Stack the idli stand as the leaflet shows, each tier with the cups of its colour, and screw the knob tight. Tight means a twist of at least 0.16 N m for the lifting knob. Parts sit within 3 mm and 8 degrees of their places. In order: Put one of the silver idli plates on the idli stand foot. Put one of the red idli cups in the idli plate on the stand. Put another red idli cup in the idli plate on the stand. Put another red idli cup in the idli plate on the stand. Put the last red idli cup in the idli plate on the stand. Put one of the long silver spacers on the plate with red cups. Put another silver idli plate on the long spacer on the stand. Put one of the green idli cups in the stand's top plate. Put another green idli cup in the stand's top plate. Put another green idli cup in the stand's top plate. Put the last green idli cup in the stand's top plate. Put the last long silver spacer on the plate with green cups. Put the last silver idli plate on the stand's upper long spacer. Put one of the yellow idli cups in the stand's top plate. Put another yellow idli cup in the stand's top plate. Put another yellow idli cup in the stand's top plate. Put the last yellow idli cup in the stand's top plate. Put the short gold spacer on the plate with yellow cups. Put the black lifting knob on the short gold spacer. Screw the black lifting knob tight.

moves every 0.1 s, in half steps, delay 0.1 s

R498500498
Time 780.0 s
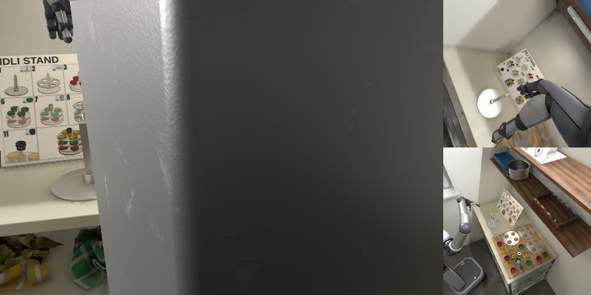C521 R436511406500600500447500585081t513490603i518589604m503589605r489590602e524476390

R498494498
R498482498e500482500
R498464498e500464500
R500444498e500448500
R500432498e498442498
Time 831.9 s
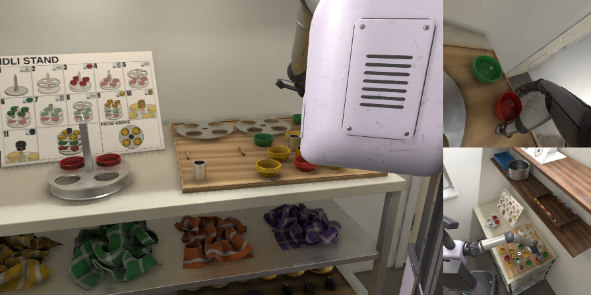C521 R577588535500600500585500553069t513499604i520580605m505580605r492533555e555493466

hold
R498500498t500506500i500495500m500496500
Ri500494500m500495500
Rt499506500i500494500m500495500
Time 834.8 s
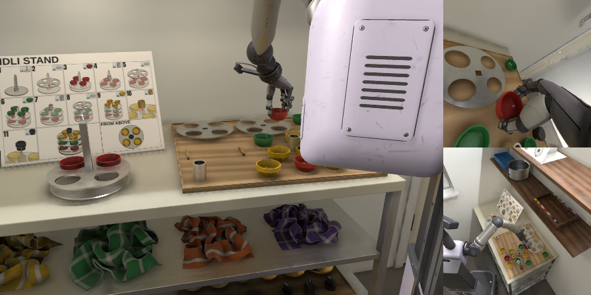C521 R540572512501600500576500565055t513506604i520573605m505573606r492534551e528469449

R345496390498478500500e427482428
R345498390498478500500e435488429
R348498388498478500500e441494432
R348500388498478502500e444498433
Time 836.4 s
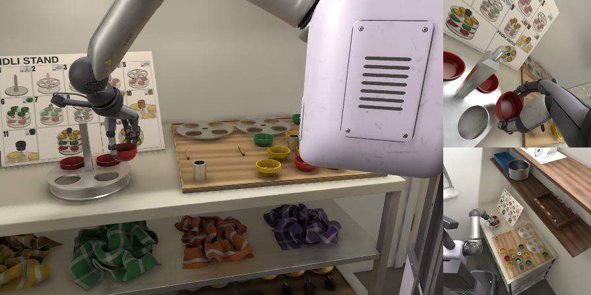C521 R443575442501600500532500595055t513506604i520573605m505573606r492534551e490480409

hold
hold
hold
hold
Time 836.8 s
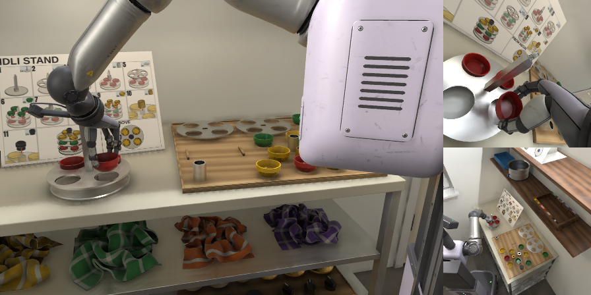C521 R437577437501600500528500596055t513506604i520573605m505573606r492534551e488485407

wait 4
Rt501504500i499498500
hold
R504498499
hold
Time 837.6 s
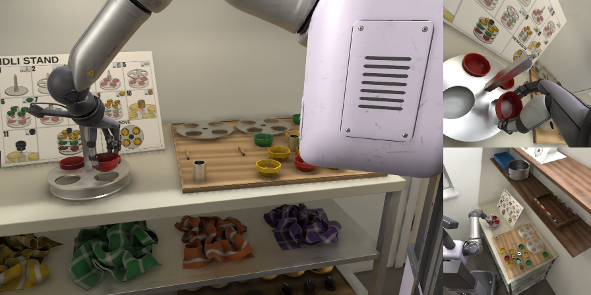C521 R437577437501600500527500596055t513506604i520573605m505573606r492534551e488485407

hold
hold
hold
R501516496500500498500
R499536496
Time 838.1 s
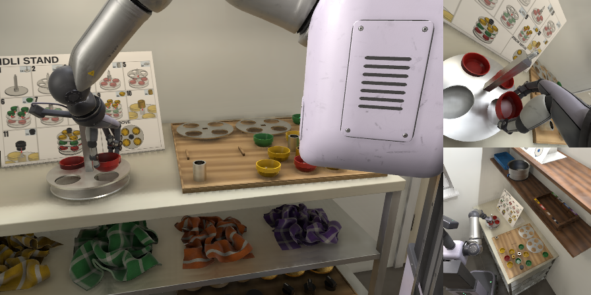C521 R437577437501600500527500596055t513506604i520573605m505573606r492534551e488484407

R501548496
R502546500500500498500
R504530501
hold
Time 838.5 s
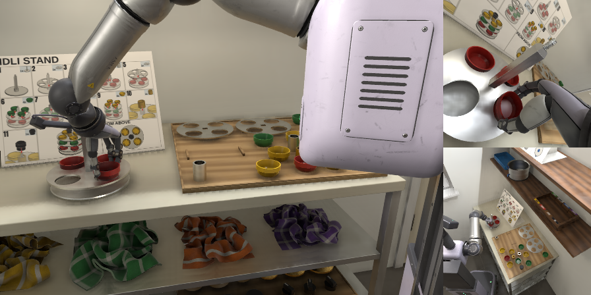C521 R437584436502600500528500596055t513506604i520573605m505573606r492534551e486489407

hold
hold
hold
Rt500502500i500499500m500499500
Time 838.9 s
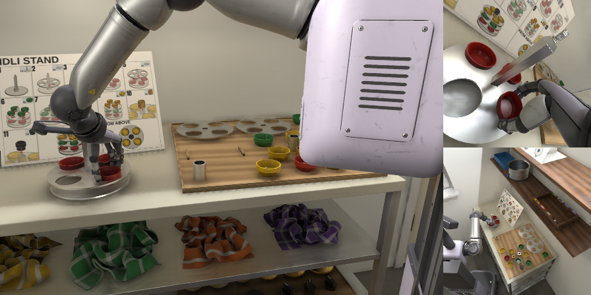C521 R437586437502600500528500596055t513506604i520573605m505573606r492534551e486491407

R500496498t499500500i500499500m500500501
Rt500498500i500502500m500502500
R500488498t500497500i500503500m500503500
R500458498t500496500i500504500m500504499
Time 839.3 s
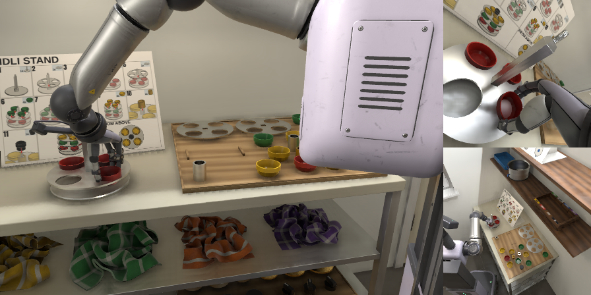C521 R437586437502600500528500596057t513505604i520573605m505574606r492534551e486491407

R506422501500502500500t500495500i500506500m500505500r500500501e519442496
R531390509500516502500m500504500r500500502e533414499
R564376517500534502500i500502500m500502500r500500503
R606386530500558502500
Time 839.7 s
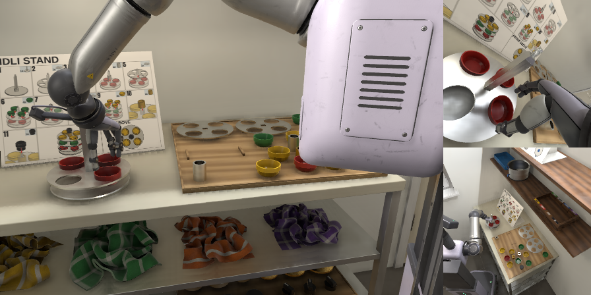C521 R438576437502600500529500596068t513500604i520580605m505579606r492534552e488484407

R639402539498576502500
R662420544498586502500r500499501e583408554
R673432544500592502500e596416569
R677440543500594502500r500500501e605426575
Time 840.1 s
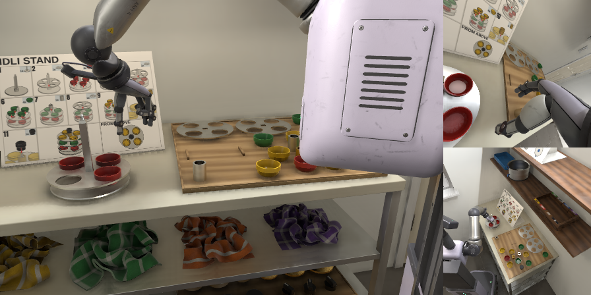C521 R457559443500600499561501579069t513499604i520580605m505580606r492534555e499467411

R680446540500594502500e615438577
R682454536500594500500e624446573
R685460533500594498500
R688470531500594498500
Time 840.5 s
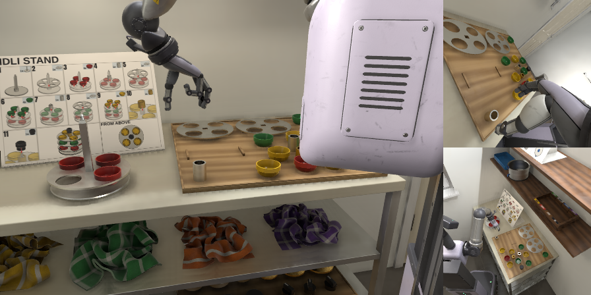C521 R485550450497600499592503539069t513499604i520580605m505580606r492534556e517455423

R688480527500594498500
R687496523501592496500e601476515
R686512518499592496500e582484509
R680538517499588496500e561498519
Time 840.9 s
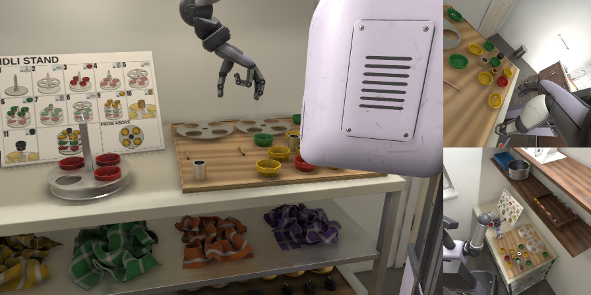C521 R514547455497600501599503489069t513499604i520580605m505580606r492534556e537450429

R671564513499582496500e549514541
R649600511499568496500e528538569
R623628507499556496500e511564594
R585644503499538496500e492584605
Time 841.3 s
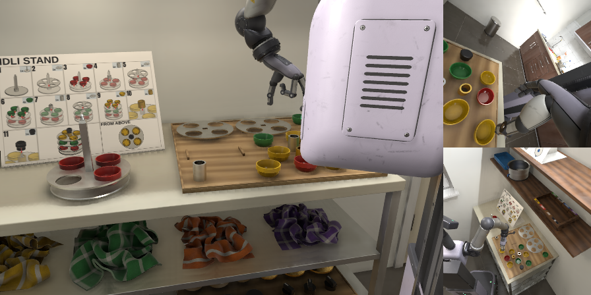C521 R542555458498600501584502446069t513499604i520580605m505580606r492534556e546451435

R553640501501524496500e483592599
R527600497e486570569
R511554496e490540537
Re498514512
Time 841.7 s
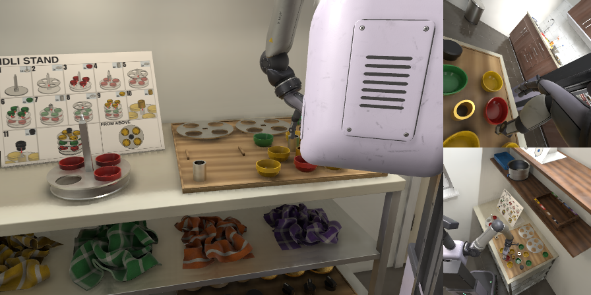C521 R553577459500600500573500432069t513499604i520580605m505580606r492534556e545464450

hold
R500500498500500500500
hold
hold
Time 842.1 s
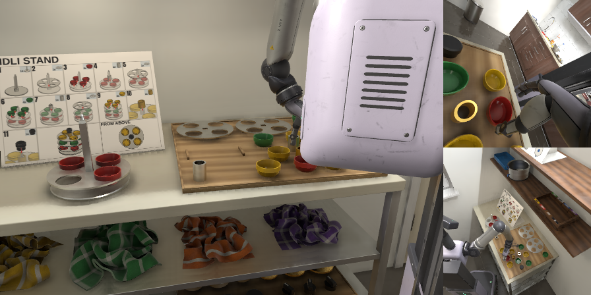C521 R554580459500600501573500432069t513499604i520580605m505580606r492534556e544466452

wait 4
R498498498
R496498497
hold
hold
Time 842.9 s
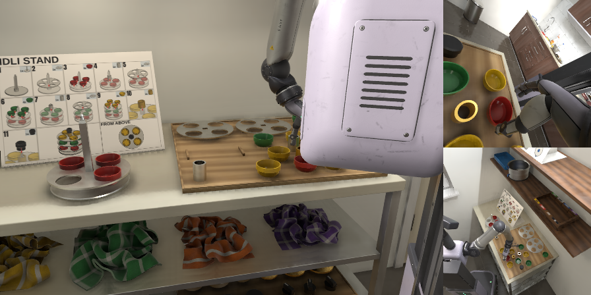C521 R554580459500600500573500432069t513499604i520580605m505580606r492534556e544466452

hold
R498516500
R498534500
R498548500
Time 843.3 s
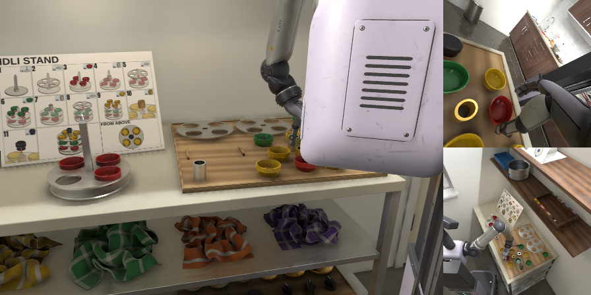C521 R553581459500600500573500432069t513499604i520580605m505580606r492534556e544466452

R498548500
R498534498
R498518498
hold
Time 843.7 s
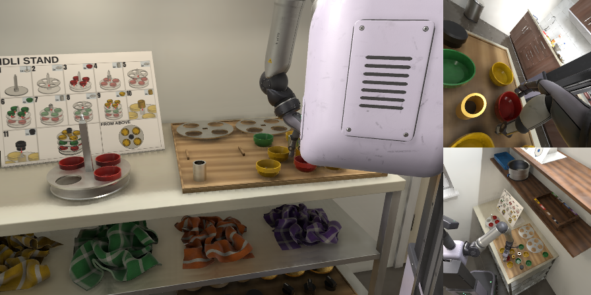C521 R553588459500600500573500432069t513499604i520580605m505580606r492534556e543472456

hold
hold
R500500498t500505500i500494500m500496500
hold
Rt500505500i500494500m500495500
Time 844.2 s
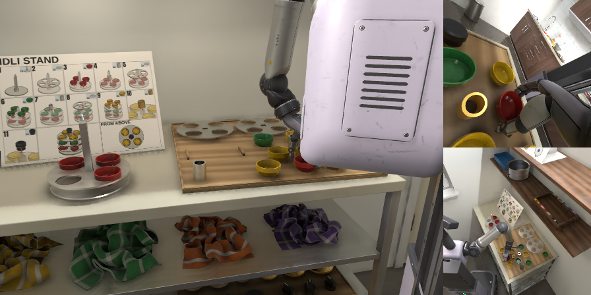C521 R553588459500600500573500432064t513501604i520576605m505578606r492534556e543473457

R500500498t499502500i500499500m500499500
Rt500510500i500495500m500496499r500500499
Rt501521499i499490500m500491499r500500497
R498496498t501527496i499486499m500487498
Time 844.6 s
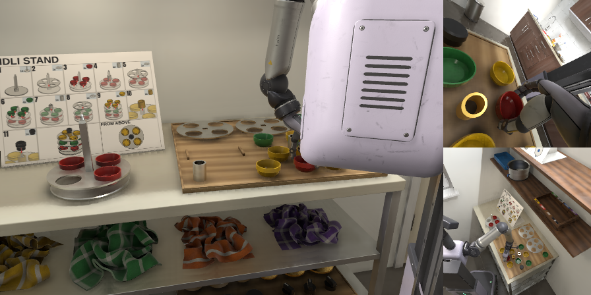C521 R553589459500600500573500432055t513506605i520573605m505574605r492534555e543473457

R498490498t501520498i499488500m500491499r500500498
R498474498t501515498i499490499m500492499r500500498
R500454498t501511499i499492500m500494500r500500498
R500440498t500508500i500494500m500496500r500500498
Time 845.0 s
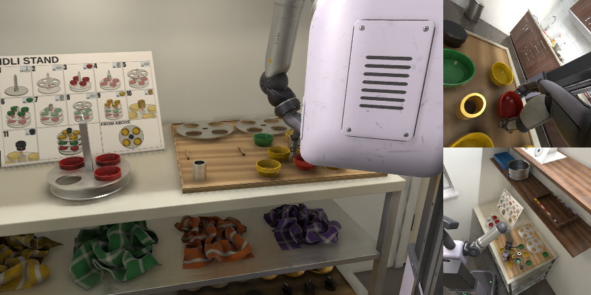C521 R553587459500600500573500432053t513507605i520572605m505573605r492534552e543472456

R500434498t500506500i500496500m500498500r500500498e510450463
R500450498t500505500m500499500r500501498e506464471
Rt500504500i499497500e501480484
Rr500501500
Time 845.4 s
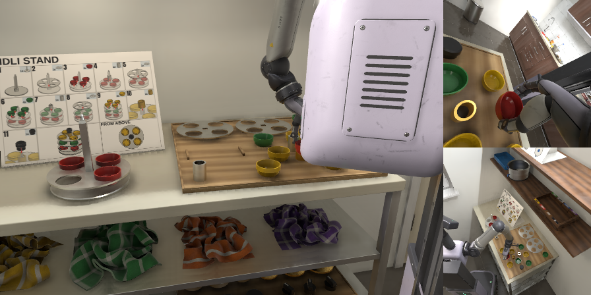C521 R553577459500600500573500432054t512506605i520572605m505573605r492535549e545465451

Rt501506500r500500501
Rt501507500i500496500m500498500
Rt501508500i500495500r500500499
R485482495500486500500
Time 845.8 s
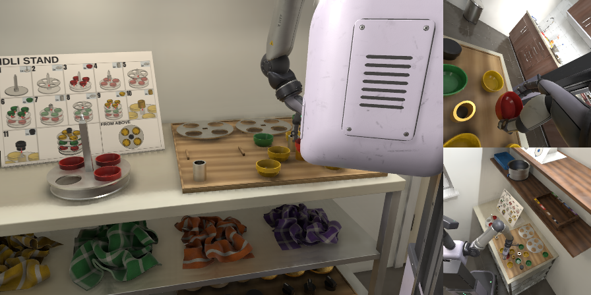C521 R553577459500600500573500432054t513506605i520572605m505573606r492535550e545464450

R457454489500464500500
R420430481500432500500t500507500
R386420470502402498500e442440414
R360424465502380498500e434446404
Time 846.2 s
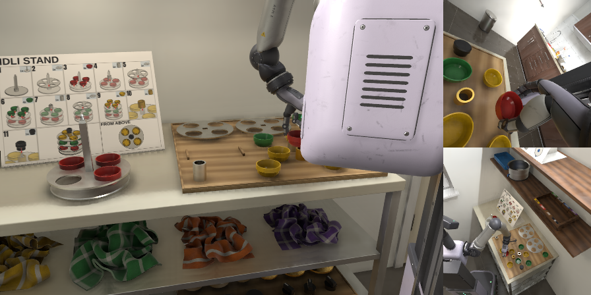C521 R546570457500600500586500450054t513506605i520572605m505573606r492535549e542459445

R347432462502368498500e436456405
R341438461502366498500i499496500e449466412
R338444462502366500500e459474422
R334448461500366500500e469480432
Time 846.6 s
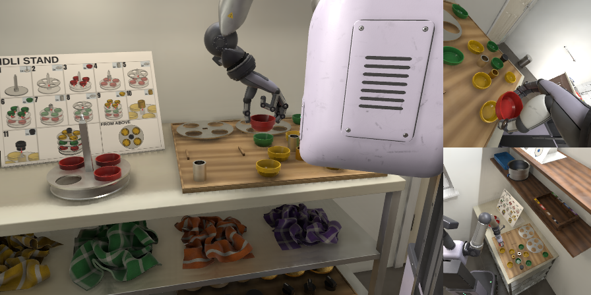C521 R521559452500600502598499519054t513506605i520572605m505573606r492535549e532452430

R332452461500368502500e477486444
R331456460500370502500
R330458462500372502500
R328460464500376502500
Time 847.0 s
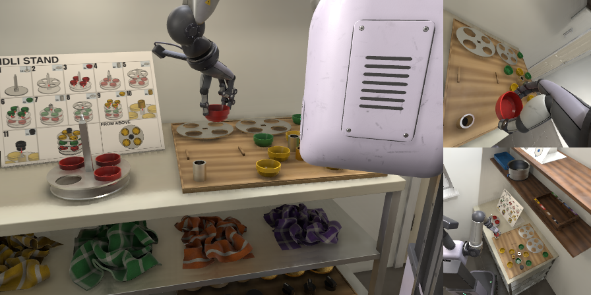C521 R495552446499600502560499580054t513506605i520572605m505573606r492535549e527449420

R328464464500378502500e482506496
R327468466500382502500
R327472466500386500500
R325478467500390500500
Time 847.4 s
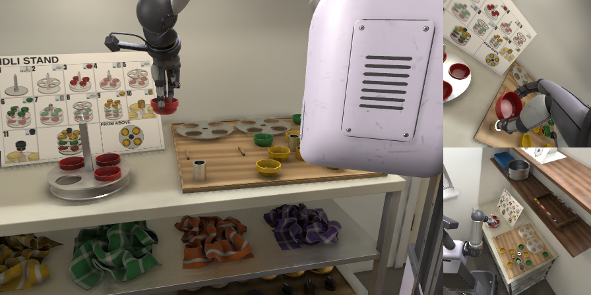C521 R467546440498600500496500600054t513506605i520572605m505573606r492535549e524450419

R325486469500394500500
R324498471500398500500e440558541
R326512474500402500500e428572540
R341540477500416500500
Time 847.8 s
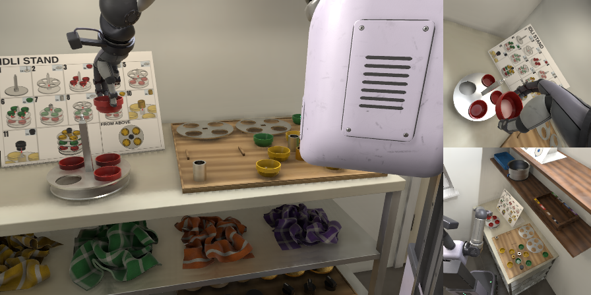C521 R439544435500600500441500581054t513506605i520572605m505573606r492535549e516456424

R367578482500432502500
R406616491502454502500
R447644497
R479642502
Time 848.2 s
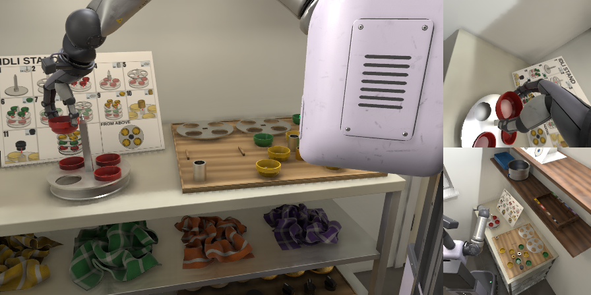C521 R418557431501600500416501554054t513506605i520572605m505573606r492535549e503471428

R497622504
R502584502500500502500
R502546500
R502518500
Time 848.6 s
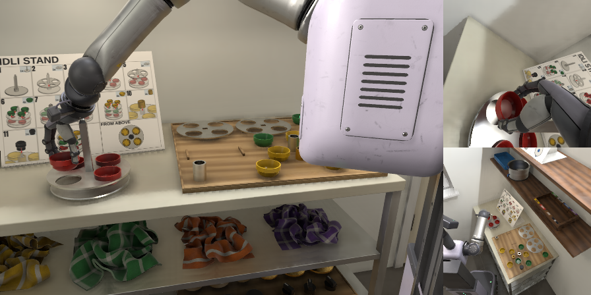C521 R417576431500600500414500552054t513506605i520572605m505573606r492535549e494482426

hold
hold
hold
hold
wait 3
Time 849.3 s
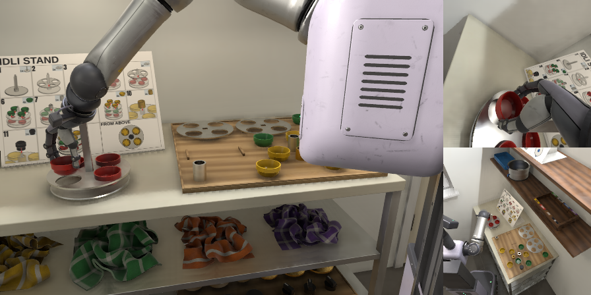C521 R417577432500600500414500552054t513506605i520572605m505573606r492535549e494484426

hold
hold
R502496498
hold
hold
R502498498
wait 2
R500518498
R501536496502500500500
R501550496
